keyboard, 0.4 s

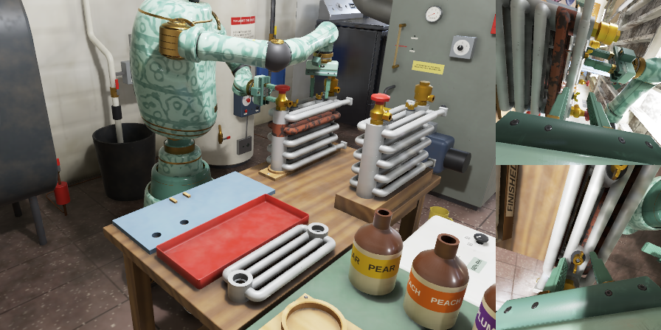R 269 380 1460, 0 100 -1, -98 0 20, 42. L 128 399 1513, 69 -1 -72, 1 -100 2, 34. Base. Camera 631, 1 42 91, 100 -2 0

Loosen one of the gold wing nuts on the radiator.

R> s1 x34
